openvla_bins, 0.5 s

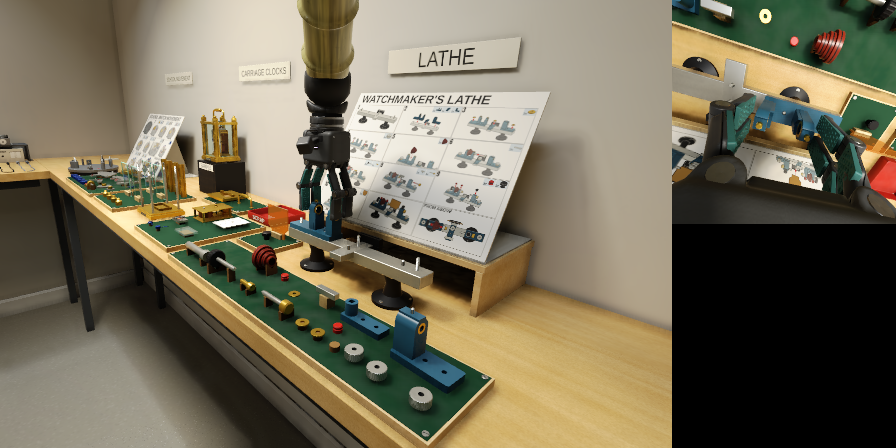R -21 -33 754, -3 96 29, -68 -23 69, 79. Base. Camera 305, 3 -96 -29

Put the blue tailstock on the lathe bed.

139 108 95 127 128 128 180 128 128 128
